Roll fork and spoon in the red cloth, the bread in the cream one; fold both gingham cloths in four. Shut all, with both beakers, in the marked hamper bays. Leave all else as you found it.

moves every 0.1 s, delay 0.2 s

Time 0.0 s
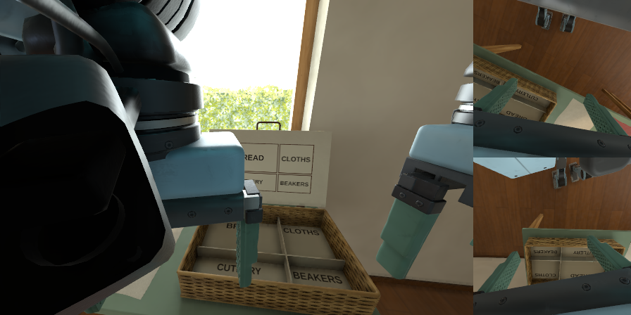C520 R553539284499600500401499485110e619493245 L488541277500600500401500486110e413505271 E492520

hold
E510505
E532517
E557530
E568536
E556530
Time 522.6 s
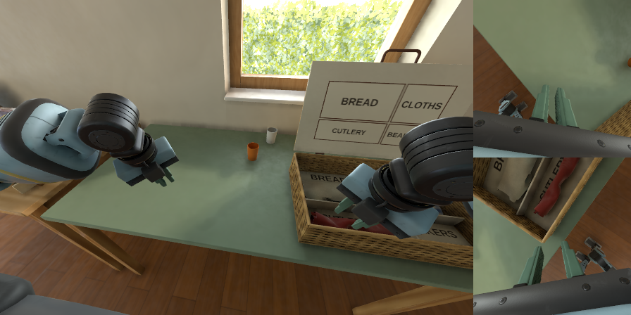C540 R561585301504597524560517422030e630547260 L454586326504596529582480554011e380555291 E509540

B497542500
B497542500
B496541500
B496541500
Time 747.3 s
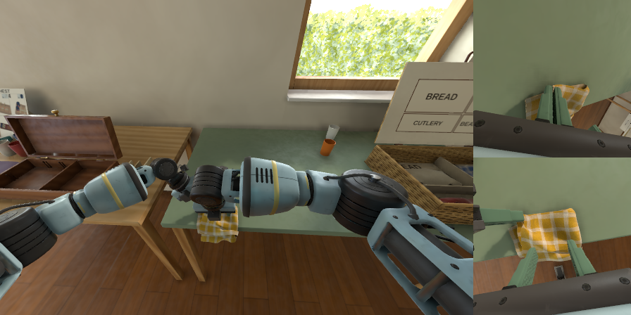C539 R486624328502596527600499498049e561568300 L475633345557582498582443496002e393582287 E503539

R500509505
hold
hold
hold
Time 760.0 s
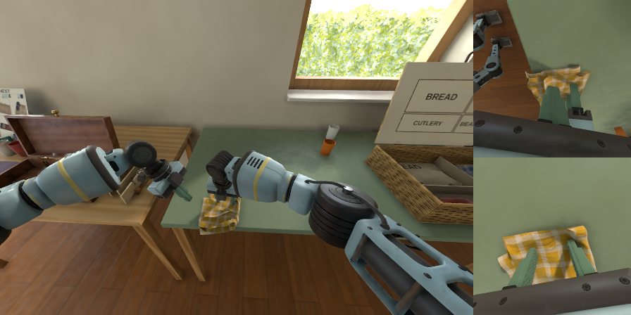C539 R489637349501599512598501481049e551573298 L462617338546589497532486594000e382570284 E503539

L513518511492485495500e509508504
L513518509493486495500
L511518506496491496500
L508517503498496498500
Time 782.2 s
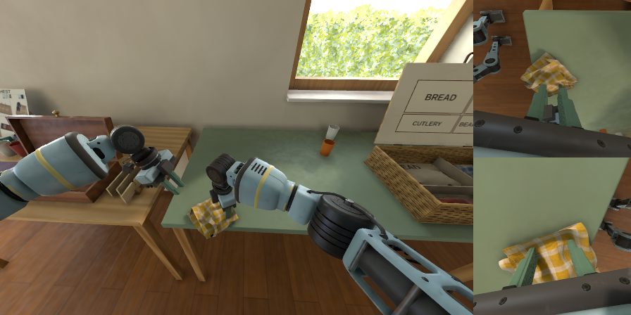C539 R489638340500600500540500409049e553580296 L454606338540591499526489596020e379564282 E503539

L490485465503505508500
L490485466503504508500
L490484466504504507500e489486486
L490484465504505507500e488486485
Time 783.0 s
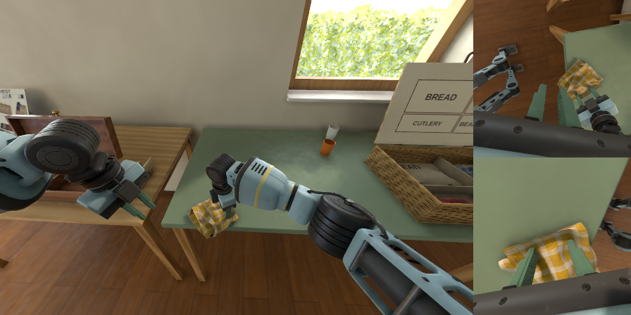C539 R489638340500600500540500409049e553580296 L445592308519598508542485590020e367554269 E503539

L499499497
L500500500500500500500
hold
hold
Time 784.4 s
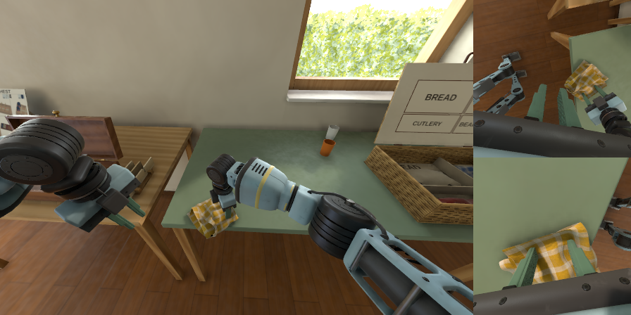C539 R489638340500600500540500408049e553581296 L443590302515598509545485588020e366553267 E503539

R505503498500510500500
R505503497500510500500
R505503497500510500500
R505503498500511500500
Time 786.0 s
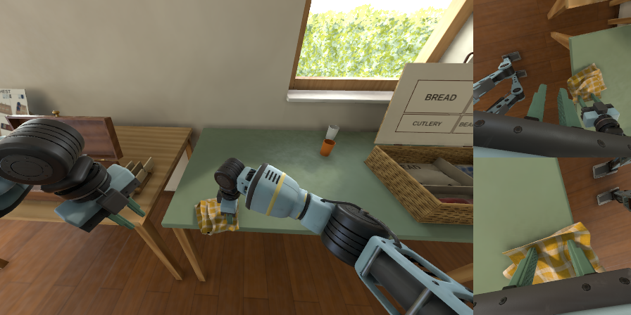C539 R495638335499600500484500401049e562587294 L443590302515598509545485588020e366553267 E503539

R502504490
R502504491499501500500
R501504493499501500500
hold
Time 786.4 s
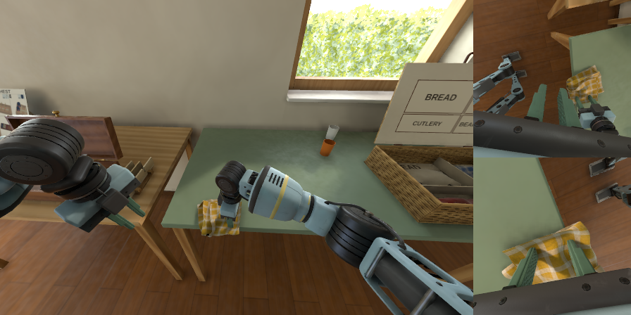C539 R496638332500600500478500402049e564587293 L443590302515598509545485588020e366553267 E503539

hold
hold
R500496498501499499500
R500487498503498499500
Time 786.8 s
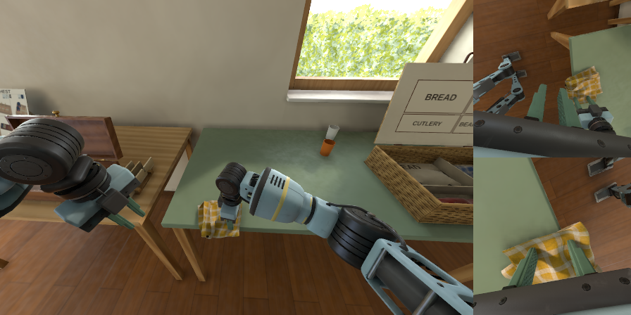C539 R496638330500600500477500403050e565588293 L443590302515598509545485588020e366553267 E503539

R499476499506498499500
R499471498508497499530
R497479494511497499500
R496490489514497498500
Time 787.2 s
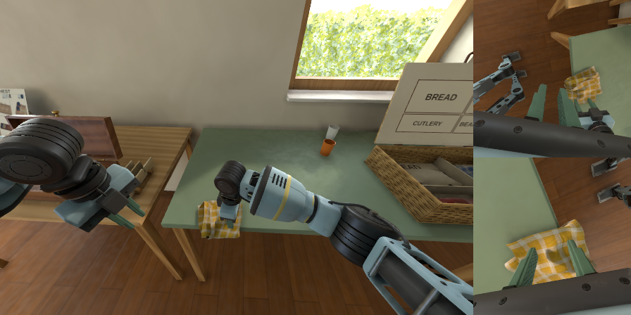C539 R496633329501600505479505402049e566586294 L443589302515598509545485588020e366552266 E503539

R495497485516496497500
R495498484517496497500
R494499484517497498500
R494498484516497498500
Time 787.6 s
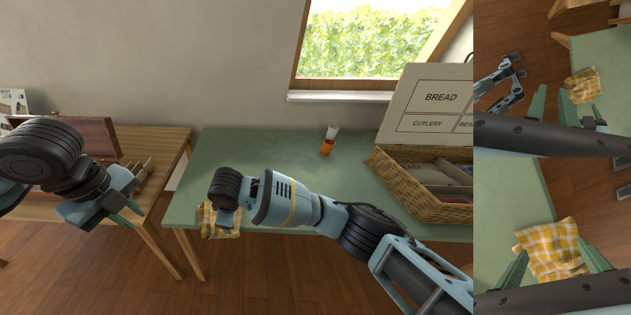C539 R495627325502597525484525404079e568585294 L443589302515598509545485588020e366553267 E503539

R494498484516496497500
R494498484517496497500
R494498484517497498500e491499501
R494498484517497498500
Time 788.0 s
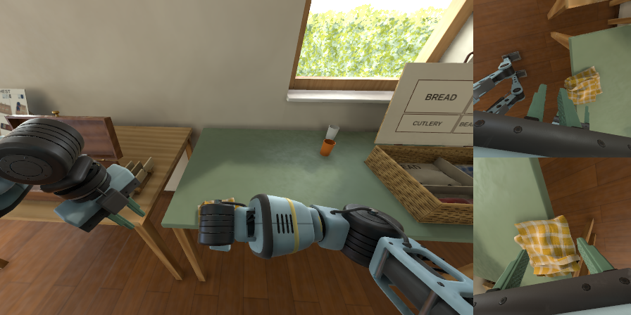C539 R492626318504587548491549413079e568586294 L443589302515598509545485588020e366552267 E503539

R495500487517497497500
R495503489517498497500
R496507494517499498500
R497511497517500499500
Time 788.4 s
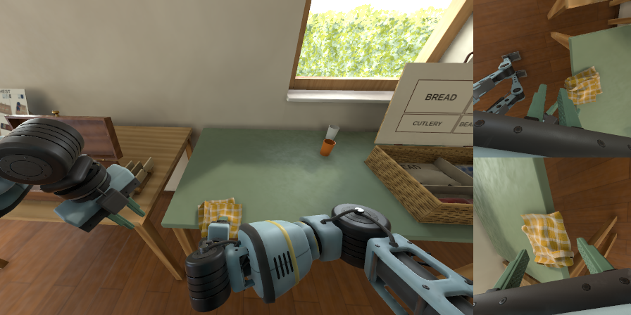C539 R490625311503572570496570428079e563586294 L443589302515598509545485588020e366552267 E503539

R497512498517500499500
R497511498517500499500
R497510498517500499500
R496510498516499500500e496527483
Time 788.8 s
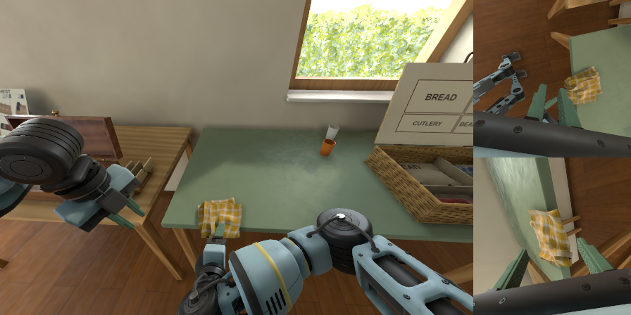C539 R488629309504551586498586449079e557589292 L443589302515598509545485588020e366552267 E503539

R497510497516500499500e502538476
R499511496516501499500e500534475
R497510496517500499500e495524479
R496511496518499499500e494520481
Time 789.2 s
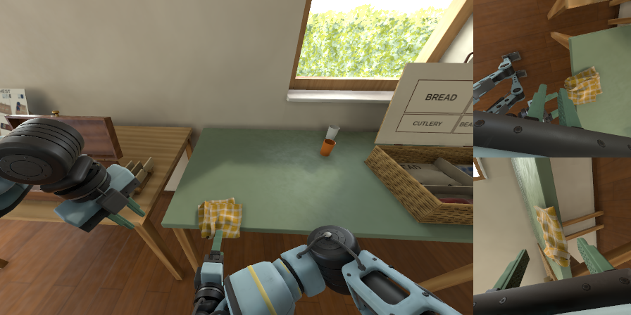C539 R487633309504532595499595468079e554599285 L443589302515598509545485588020e366553267 E503539

R498510503515499499500e497516485
R499506513509500500500e502511490
R500504519504500500500e506508493
R501503519e508506494
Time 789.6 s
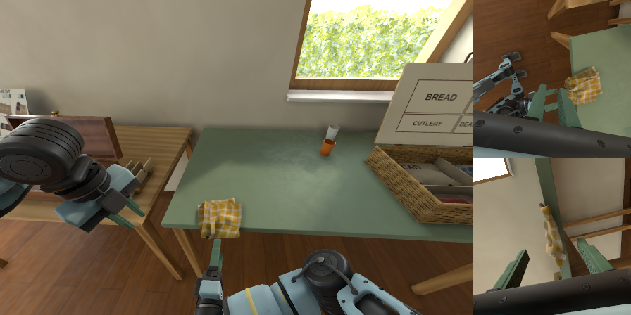C539 R486638308504504600500600496079e552608277 L443589302515598509545485588020e366552267 E503539

R501501513e507504497
R501501505 L500500500
hold
hold
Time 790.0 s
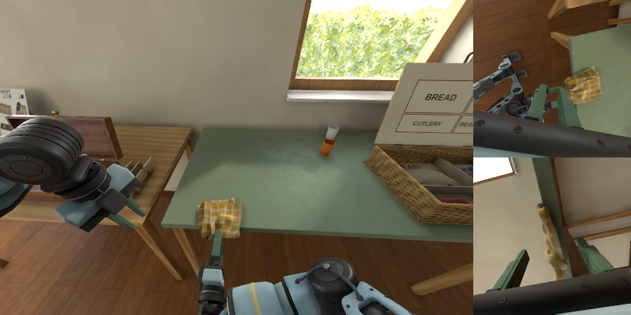C539 R486639315504501600500600499079e555611275 L443589302515598509545485588020e366552266 E503539

R500499503500500500486
R500499506e502503497
R500499508501500500500e503504495
R500500509501500500492e503503496
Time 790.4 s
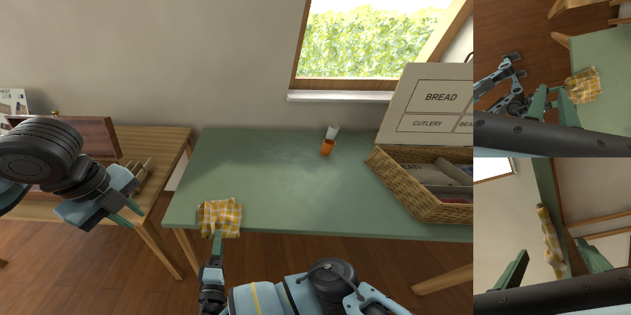C539 R486639315504501600500600499077e555611275 L443589302515598509545485588020e366552267 E503539

R500499510
R500500510500500500488
R500498510
R500498509500500500460
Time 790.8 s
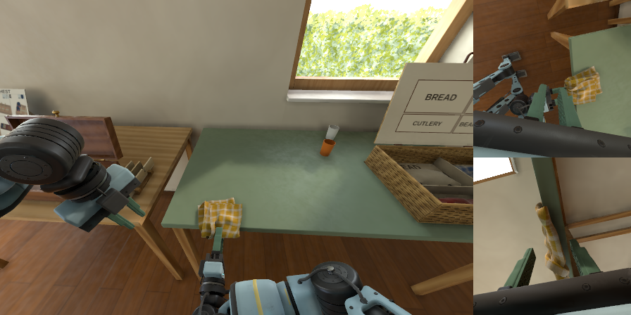C539 R486639319504500600500600500057e556612274 L443589302515598509545485588020e366552267 E503539

R501499505500500500460
R501500502500500500468
hold
hold
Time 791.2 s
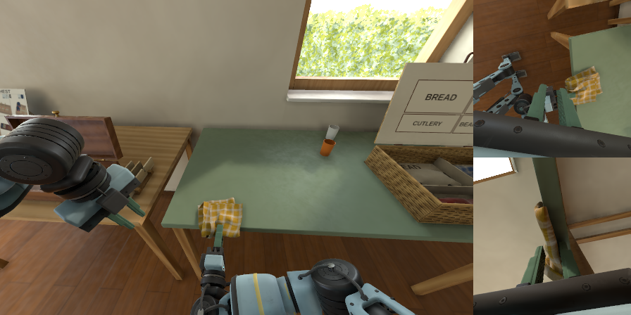C539 R486638323505499600500600500024e556612275 L443589302515598509545485588020e366552267 E503539

hold
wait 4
R500496500496500501500
R500492501492500501500
R500486501489500501500
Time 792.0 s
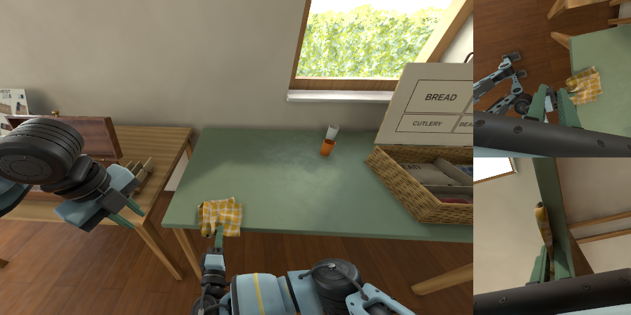C539 R486638323505500600500600500008e556611275 L443589302515598509545485588020e366552267 E503539

R501483501486500500500
R501482502485500500500
R502482503485500501500e508490510
R504482504485500501500e507490510
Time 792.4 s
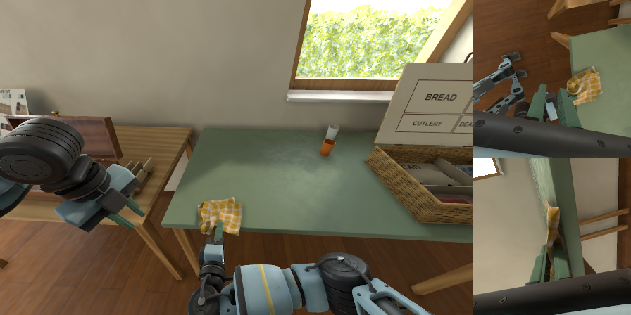C539 R486632324504519598499598481008e560609277 L443589302515598509545485588020e366552267 E503539

R504482504485500501500e506491509
R504483503485500501500
R504483503485500501500
R504482503484500500500
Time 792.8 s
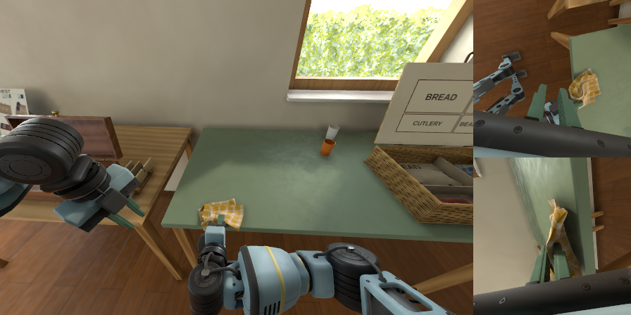C539 R488624325504540591498592460004e563605281 L443589302515598509545485588020e366552266 E503539

R505482503484500500500
R506482503485500501500
R508482503485500501500
R512480502484500501500
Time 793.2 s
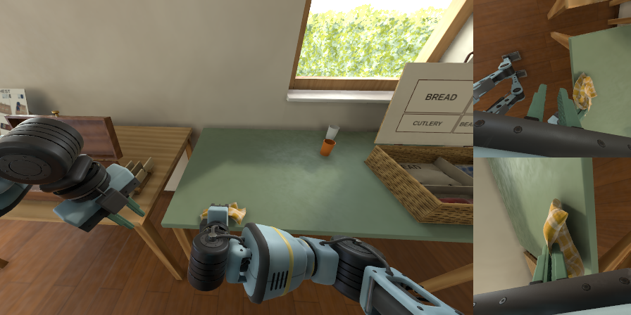C539 R490616326503561579498580439002e564602284 L443589302515598509545485588020e366552266 E503539

R515479501484500501500
R518479501485501501500e505486509
R518479501485500500500e512472517
R517478501485500500500e518461522
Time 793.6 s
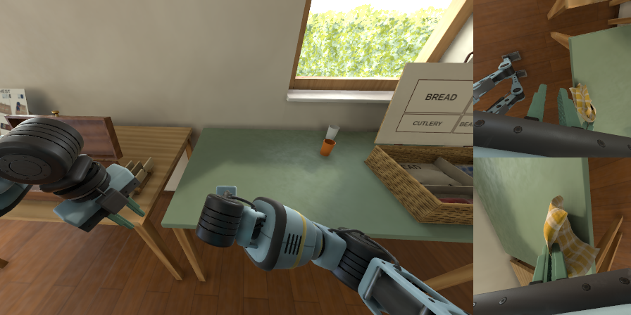C539 R494609327502576565497565424002e564599287 L443589302515598509545485588020e366552266 E503539

R518478500484500501500e519460519
R518478500484500501500e518464514
R518479500485500501500e517467511
R522482499489500501500e523471507
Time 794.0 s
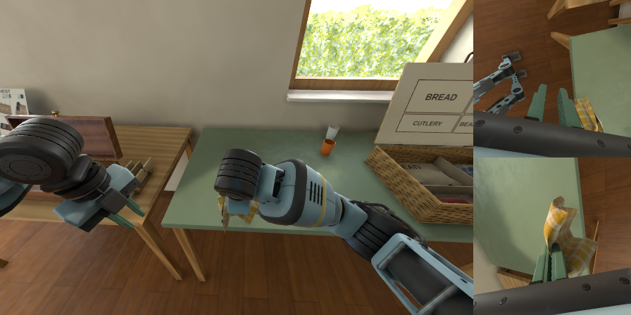C539 R503598327502590544496544410002e571585294 L443589302515598509545485588020e366553267 E503539

R528485498492500500500e531472502
R531487498494500500500e534472499
R531488498495500500500e534471497
R531488498494500500500e534472494
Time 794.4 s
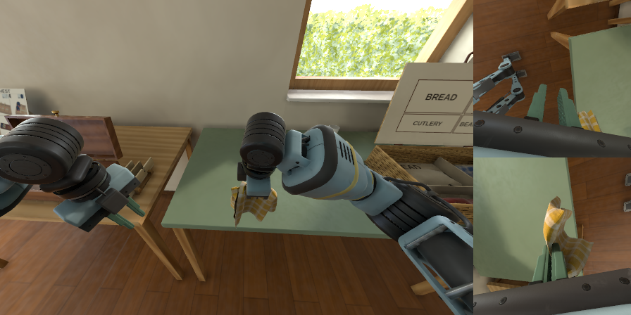C539 R514591327501595530496530405002e581571297 L443589302515598509545485588020e366553267 E503539

R531486498494500500500e533470492
R530486498495500500500e531470490
R530488498495500500500e531471487
R531486499494500501500e529472485
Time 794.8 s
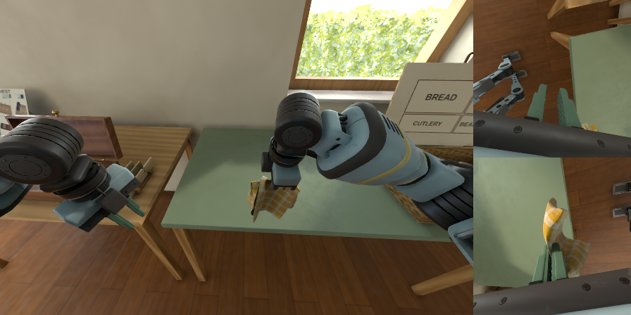C539 R525586327501597524496524403002e596559295 L443589302515598509545485588020e366552266 E503539

R531487499494500501500e526472484
R531487498495500500500e523476484
R530487498495500500500e520485485
R524490499495500500500e514494489
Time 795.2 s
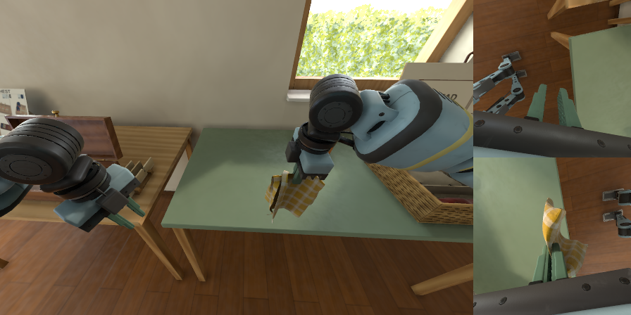C539 R540580326500599515496515401002e608546289 L443589302515598509545485588020e366552266 E503539

R518492499497500500500e509493492
R510495499e505493495
R503498500499500500500
hold
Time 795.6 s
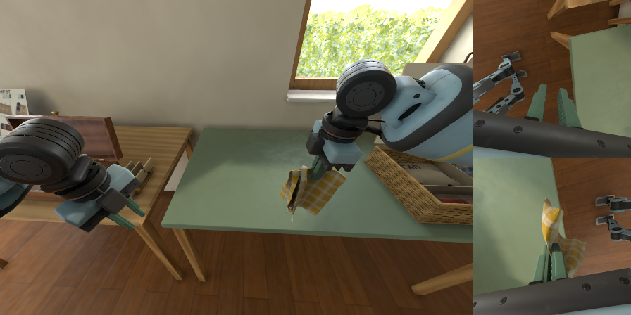C539 R550576325500599510496510401002e615541284 L443589302515598509545485588020e366552266 E503539

R500501500
hold
hold
hold
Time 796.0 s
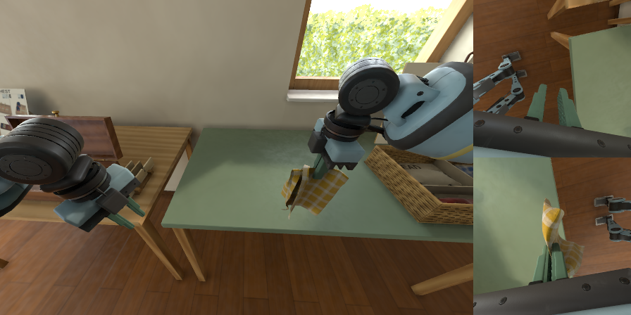C539 R550575325500600509496509401002e616541283 L443589302515598509545485588020e366552266 E503539

hold
hold
hold
hold
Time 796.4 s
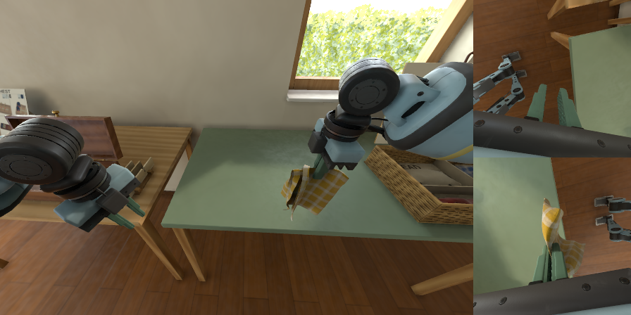C539 R550575325500600510496510401002e616541283 L443589302515598509545485588020e366552267 E503539

hold
hold
hold
hold
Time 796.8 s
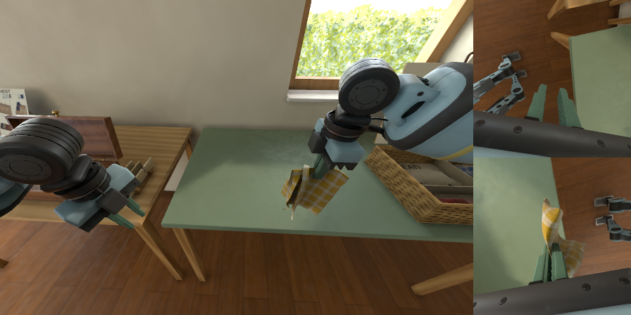C539 R550575325500600510496510401002e616541283 L443589302515598509545485588020e366552267 E503539

hold
hold
hold
hold
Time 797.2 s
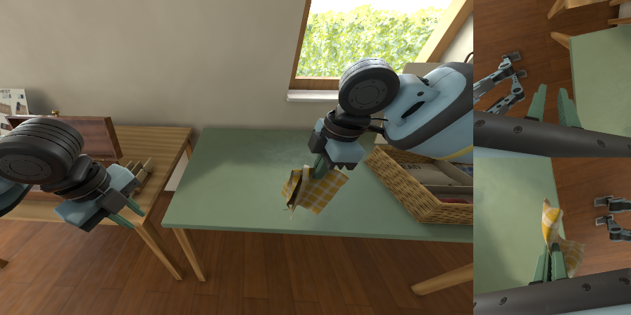C539 R550575325500600510496510401002e616541283 L443589302515598509545485588020e366552267 E503539

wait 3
B500499500
B500497500
B501495500
B501493500
B501491500
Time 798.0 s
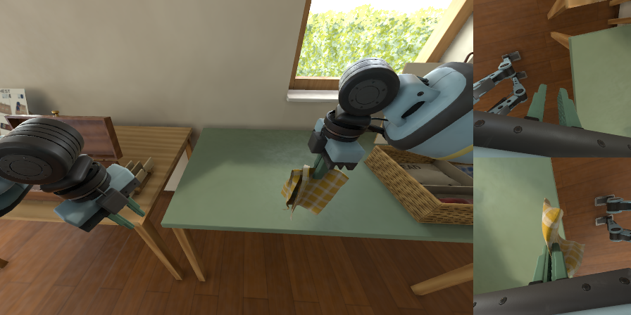C539 R550575325500600510496510401002e616541283 L443589302515598509545485588020e366552267 E503539

B501490500
B502489500
B502487500
B502485500
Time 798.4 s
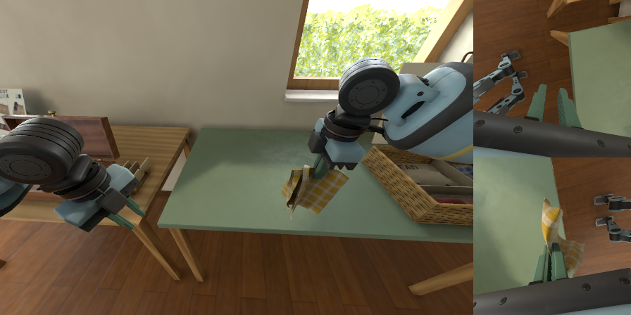C539 R550575325500600510496510401002e616541283 L443589302515598509545485588020e366552267 E503539

B502483500
B503482500
B503481500
B503479500
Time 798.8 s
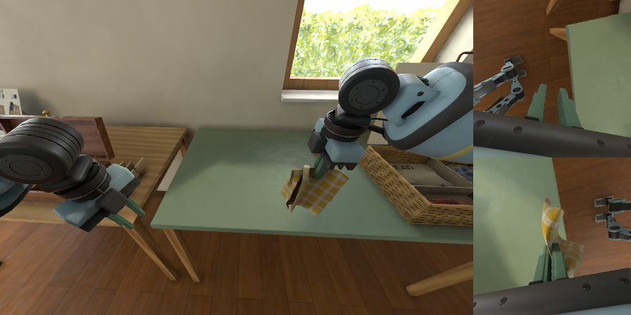C539 R550575325500600510496510401002e616541283 L443589302515598509545485588020e366552267 E503539

B503477500
B503476500
B503475500
B503473500
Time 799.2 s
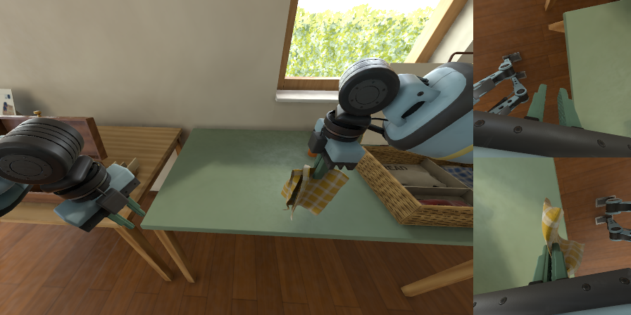C539 R550575325500600510496510401002e616541283 L443589302515598509545485588020e366552267 E503539

B504472499
B504471499
B504470500
B504468500
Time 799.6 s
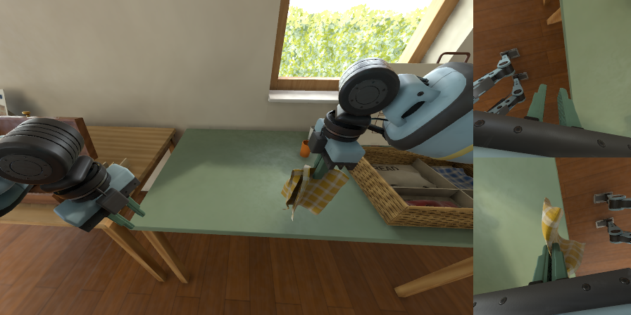C539 R550575325500600510496510401002e616541283 L443589302515598509545485588020e366552267 E503539

B505467500
B505466500
B505465500
B505464500
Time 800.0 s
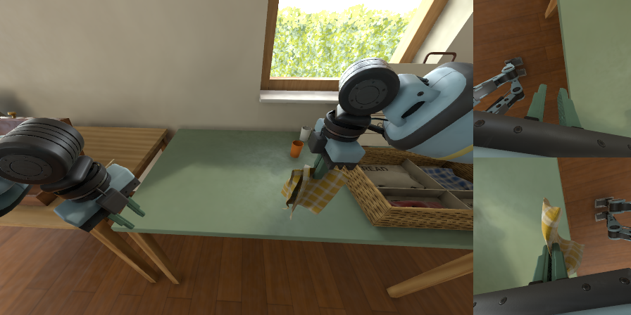C539 R550575326500600510496510401002e616541283 L443589302515598509545485588020e366552267 E503539

B505464500
B505463500
B505462500
B505461500
